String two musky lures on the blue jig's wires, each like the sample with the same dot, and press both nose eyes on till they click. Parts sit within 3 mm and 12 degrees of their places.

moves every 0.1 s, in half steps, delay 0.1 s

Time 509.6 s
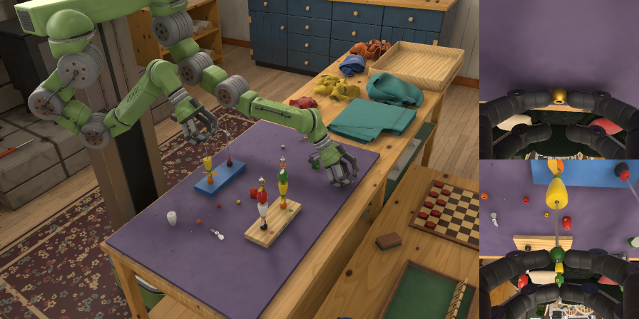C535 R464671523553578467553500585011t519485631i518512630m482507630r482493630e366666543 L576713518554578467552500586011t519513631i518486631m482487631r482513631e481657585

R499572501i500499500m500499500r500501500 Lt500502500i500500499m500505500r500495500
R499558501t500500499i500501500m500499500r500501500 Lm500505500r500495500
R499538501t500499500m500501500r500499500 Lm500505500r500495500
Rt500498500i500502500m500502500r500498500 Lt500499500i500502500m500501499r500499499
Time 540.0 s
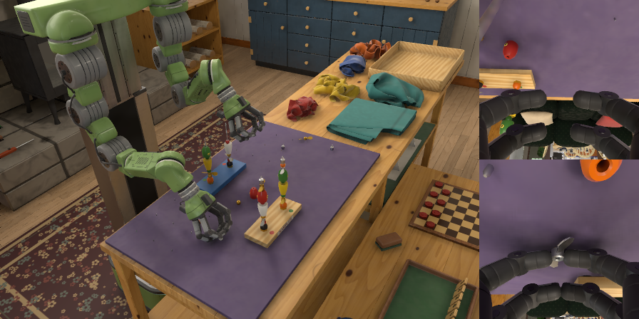C535 R472713464554578467552500585008t518487630i518511631m482508630r482494630e382683535 L505675539551578464558500582024t518520631i518480631m482480631r482519630e436671614

L599486528499488499500
L594482543500488500500
L590484553500488500500
L586492557500488497500
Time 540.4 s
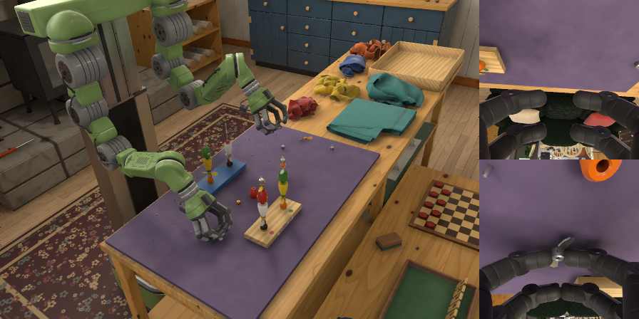C535 R472713464554578467552500585008t518487630i518511631m482508630r482494630e381683535 L525672546553578468551500586024t518520631i518480631m482480631r482519630e445669609

L581506563500488497500
R499504501 L575522569500488497500
L563542574500490500500
L550554573500492500500
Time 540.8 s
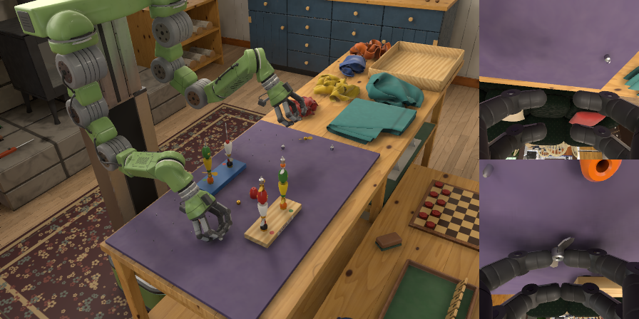C535 R472713464554578467552500585008t518487630i518511631m482508630r482494630e381683535 L541676560556578472544500590024t518520631i518480631m482480631r482519630e450669611

L537566572501494499500
L529572572500494497500
L524576571500494497500
L524576568501494499500
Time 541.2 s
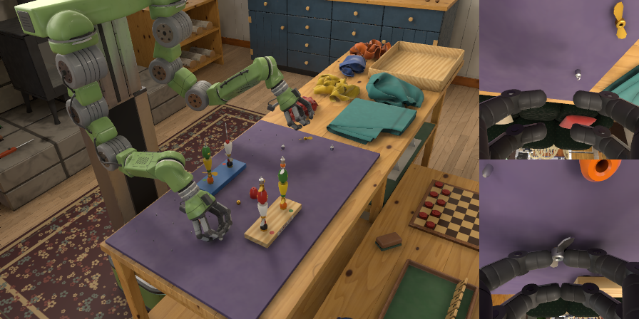C535 R472713464554578467552500586008t518487630i518511631m482508630r482494630e381683535 L549692577558578475540500592024t518520631i518480631m482480631r482519630e447675617

L523576567500494500500
L521572566500494500500
L518560554
L512540538501496499500
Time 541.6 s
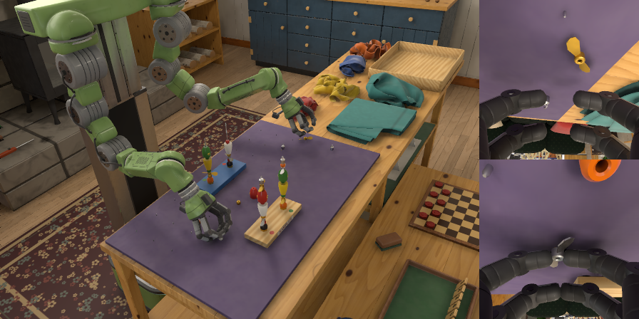C535 R472713464554578467552500586008t518487630i518511631m482508630r482494630e381683535 L554705589558578476537500593024t518520631i518480631m482480631r482519630e445678620

L505520518
L500508506
L499502501
hold
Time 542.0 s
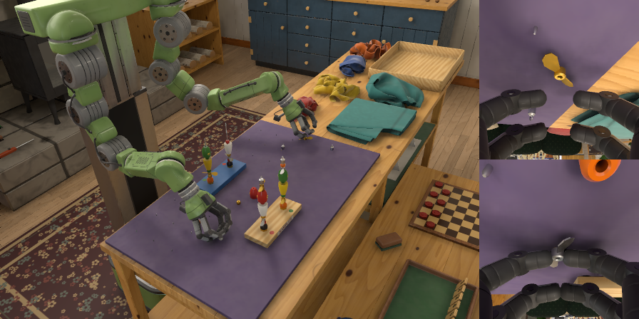C535 R472713464554578467552501585008t518487630i518511631m482508630r482494630e381683535 L554707591559578477536500593024t518520631i518480631m482480631r482519630e444679620

hold
hold
L499500499
hold
L499500499
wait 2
R499488501
R499468507
R498446526
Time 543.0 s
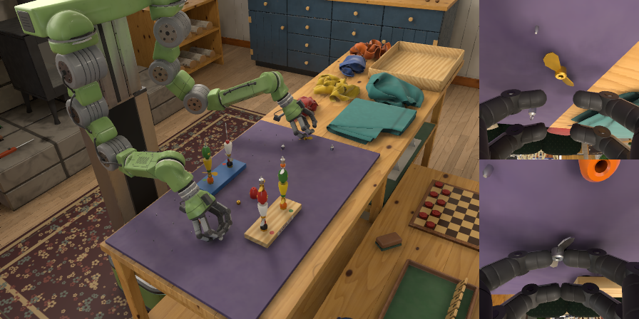C535 R472711464554578467552500585008t518487631i518511631m482508630r482494630e382682535 L554707591559578478536500593024t518520631i518480631m482480631r482519630e444679620

R496436545
R496424567
R494416581
R493412588
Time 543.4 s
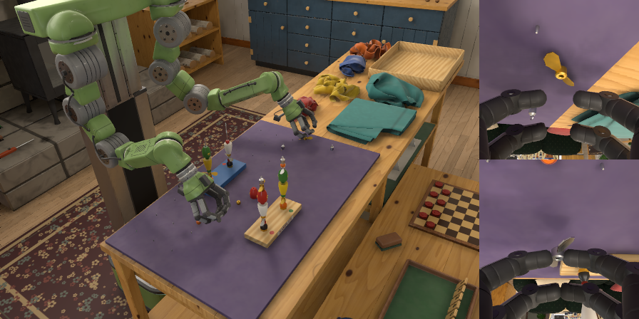C535 R471697475554578467552501585008t518487631i518511631m482508630r482494630e379679538 L554707591559578478536500593024t518520631i518480631m482480631r482519630e444679620

R493414591
R491416592
R488416593503502500500
R487418594
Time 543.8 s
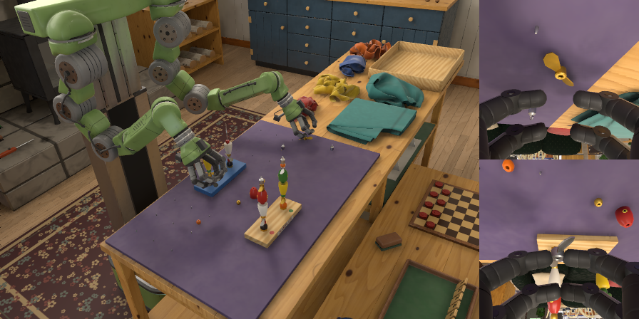C535 R469678494554577467552501585008t518487631i518511631m482508630r482494630e378674541 L554707591559578478536500593024t518520631i518480631m482480631r482519630e444679620

R484424597
R481434594500500500500e506468508
R481444589e509472505
R485462570 Le503500500
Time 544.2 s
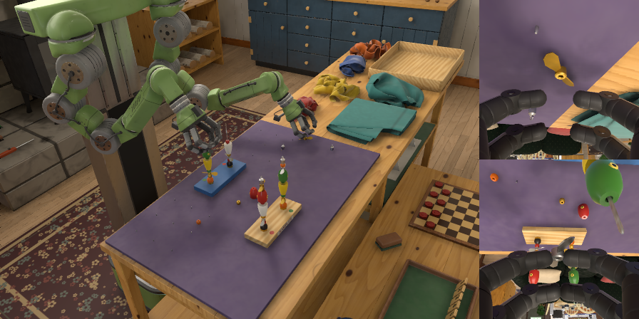C535 R466663514553577466553500585008t518487631i518511631m482508630r482494630e378669543 L554707591559578478536500593024t518520631i518480631m482480631r482519630e444678620

R487480550
R493502529
R495514514
R496516504
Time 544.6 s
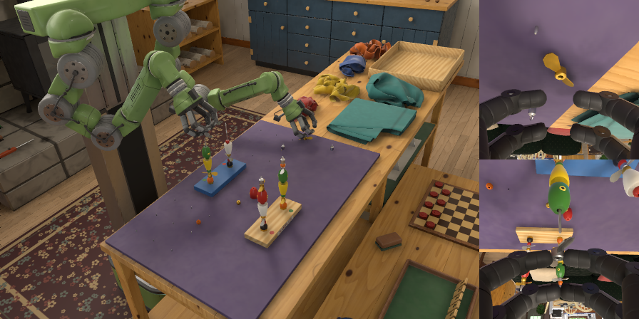C535 R464660523553578466553500585008t518487631i518511631m482508630r482494630e377668543 L554707591559578477536500593024t518520631i518480631m482480631r482519630e444679620

hold
hold
hold
R499508501
R496514502
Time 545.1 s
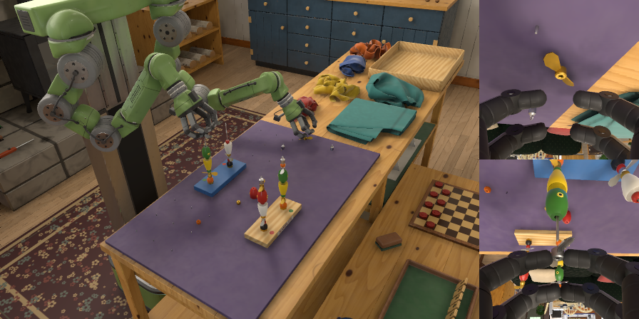C535 R464661523553578467553500585008t518487631i518511631m482508630r482494630e376668543 L554707591559578478536500593024t518520631i518480631m482480631r482519630e444679620

R496516502
R497516500i500496498
R497516500
R497514500t500501500i500497499
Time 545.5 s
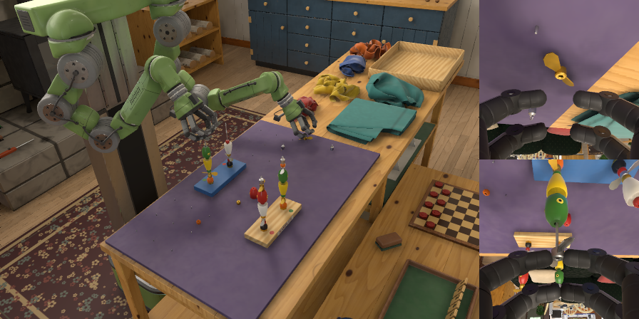C535 R464664523553578467553500585008t518487631i518511631m482508630r482494630e374670543 L554707591559578478536500593024t518520631i518480631m482480631r482519630e444679620

R497512500i500499500m500499500
Rt500499500i500501500m500501500r500499500
Rt500499500i500502500m500502500r500498500
Rt500498500i500503500m500503500r500497500
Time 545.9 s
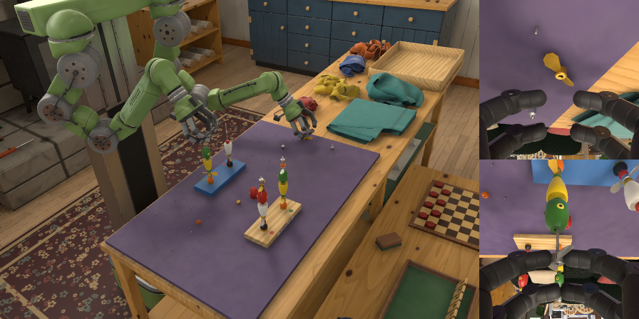C535 R464665523553578467553500585010t518486631i518512631m482508630r482493630e374670543 L554707591559578478536500593024t518520631i518480631m482480631r482519630e444679620

Rt500497500i500503500m500503500r500497500
Rm500503500
Rt500500499m500504500r500494500
Rt500501500
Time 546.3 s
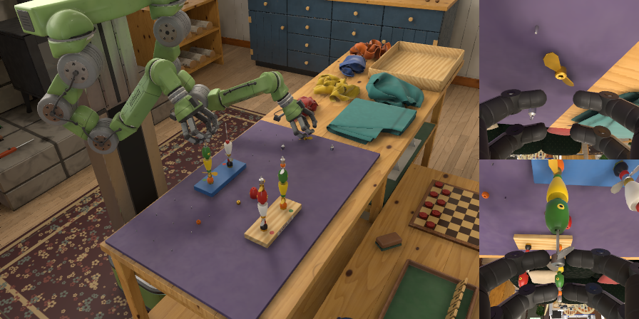C535 R464665523553578467553500585015t518484631i518515631m482512630r482490630e374670543 L554707591559578478536500593024t518520631i518480631m482480631r482519630e444679620

Rt500502500
R499500501
R499492501
R499484499
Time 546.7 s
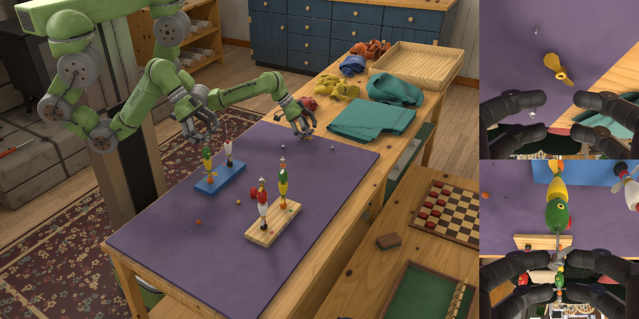C535 R464665523553578467553500585013t518485631i518515631m482514630r482486630e374670543 L554707591559578478536500593024t518520631i518480631m482480631r482519630e444679620

R499480499
R497480500
hold
R496498499
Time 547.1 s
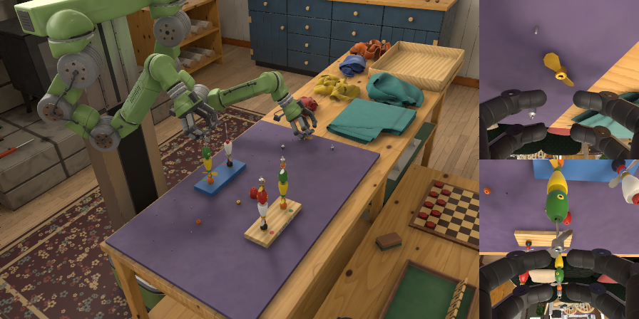C535 R464661523553578467553500585013t518486631i518515631m482514630r482486630e376668543 L554707591559578478536500593024t518520631i518480631m482480631r482519630e444679620

hold
hold
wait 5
Rt500506499i500494499m500495500r500505500
Rt500506499
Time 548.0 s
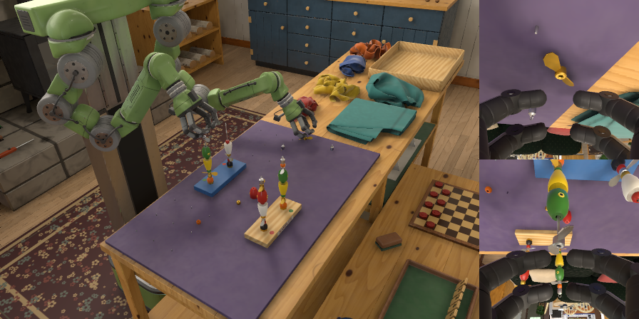C535 R464661523553578467553500585012t518487631i518514631m482514630r482486630e376668543 L554707591559578478536500593024t518520631i518480631m482480631r482519630e444679620

Rt500505500
Rt500503500i500495500m500495500r500505500
Rt500503500i500496500m500495500r500505500
Rt500503500i500496500m500495500r500505500
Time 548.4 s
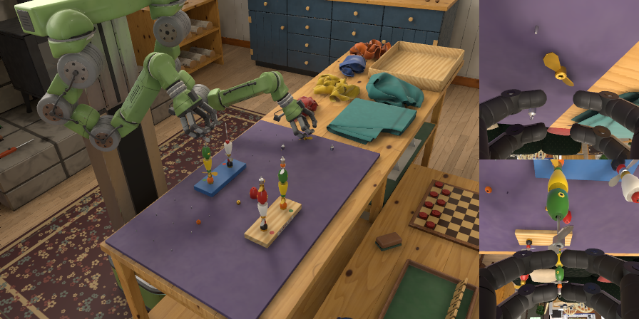C535 R464661523553578467553500585000t518493630i518507630m482507631r482493631e376668543 L554707591559578478536500593024t518520631i518480631m482480631r482519630e444679620

R497508500t500504500i500496500r500504500
R499514499t500505497i500491495m500491495r500509495
R499520499t500502498i500495497m500495497r500505497
R500522500t500505496i500490494m500490494r500510494
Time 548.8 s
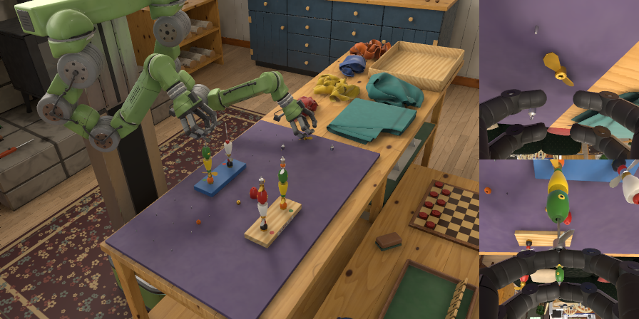C535 R464662523554578467553500585000t518494629i518506630m482506631r482494631e375669543 L554707591559578477536500593024t518520631i518480631m482480631r482519630e444679620

R499526499t500514490i500478484m500478483r500522483
R499528499t500521484i500470473m500469471r500531471
R499528499t500522483i500468471m500468469r500532469
hold
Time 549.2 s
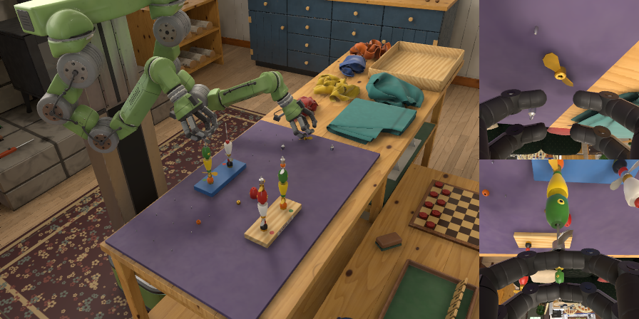C535 R464664523554577467553499585000t518496628i518505628m482505630r482495630e374670543 L554707591559578477536500593024t518520631i518480631m482480631r482519630e444679620

Rt500520484i500469473
Rr500531470
hold
R499516499t500518486i500471476m500471473r500529474
R497504500t500510493i500482488m500482486r500517486
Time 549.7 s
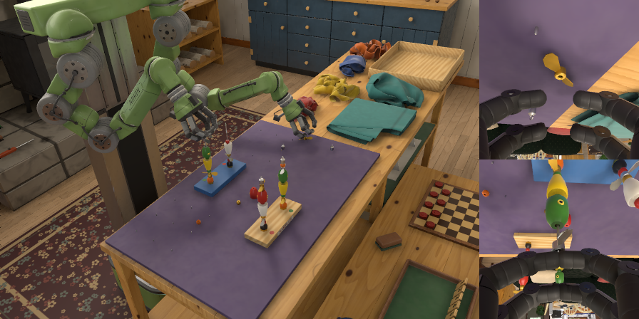C535 R464664523553578467553499585000t518496628i518505628m482505630r482495630e374669543 L554707591559578477536500593024t518520631i518480631m482480631r482519630e444679620

R497500500t500499500i500498499m500498497r500502497
Rt500495502i500505502m500505501r500495501 L499500499
R497500500
hold
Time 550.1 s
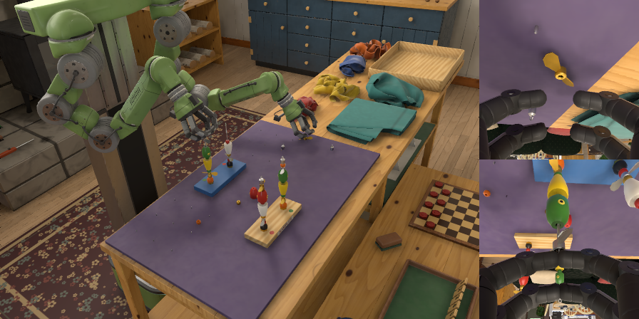C535 R464664523553578467553500585000t518492630i518508630m482508630r482492630e375669543 L554707591559578478536500593024t518520631i518480631m482480631r482519630e444679620

R497506500
R499512499
R500520500
R499528499t501500500
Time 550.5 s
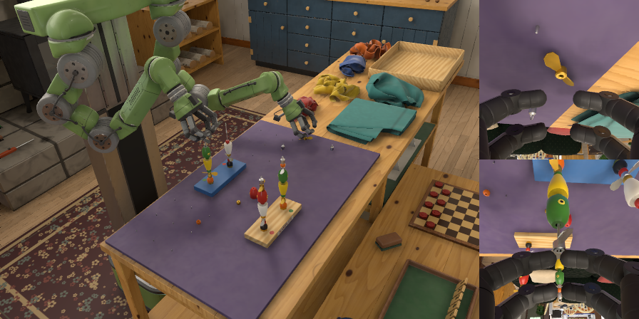C535 R464664523554578467553500585003t518490631i518509629m482510631r482491631e374670543 L554707591559578477536500593024t518520631i518480631m482480631r482519630e444679620

R496536499i500502503
R496546499i500502505
R497548497t500503499i500503506
R497546497i500504507
